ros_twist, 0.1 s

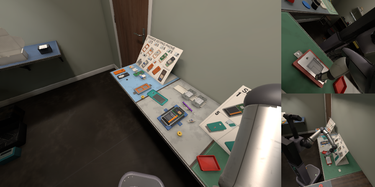R 152 -429 78, 0 0 -100, -67 74 0, 67, tips 13 0 105, 18 79 106, 3 82 106, -10 81 102. Base. Camera 129 10 587, 67 11 -73, 15 -99 0

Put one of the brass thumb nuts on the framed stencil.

twist: {linear: {x: 0.000, y: 0.000, z: 0.078}, angular: {x: 0.00, y: 0.00, z: 0.00}}
gripper: {position: 0.050}
thumb: {thumb_x: -0.004, thumb_y: 0.038, thumb_z: 0.000}
index: {index_x: 0.000, index_y: -0.039, index_z: -0.001}
middle: {middle_x: 0.000, middle_y: -0.048, middle_z: 0.000}
ring: {ring_x: 0.000, ring_y: -0.049, ring_z: 0.000}
cmd_vel: {linear: {x: 0.000, y: 0.000}, angular: {z: 0.00}}
